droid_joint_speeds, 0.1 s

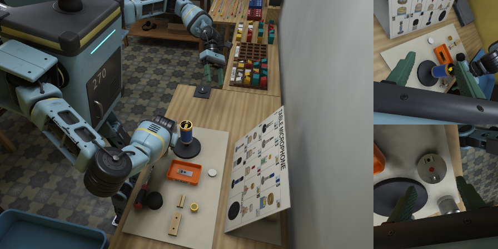R joints 82 31 -108 110 -102 51 -4, 305 -39 69, -18 36 -92, -97 7 21, 67. L joints 96 63 -99 109 -54 31 -15, 478 175 278, 27 -79 -55, -64 -57 52, 66. Torso joints 500. Base. Camera 582 -687 889, -18 68 -71, 97 24 -2

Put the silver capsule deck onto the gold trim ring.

[0.00, 0.00, 0.00, 0.00, 0.00, 0.00, 0.00, 0.39, 0.00, 0.00, 0.00, 0.00, 0.00, 0.00, 0.00, 0.40, 0.000, 0.000, 0.000, 0.00]
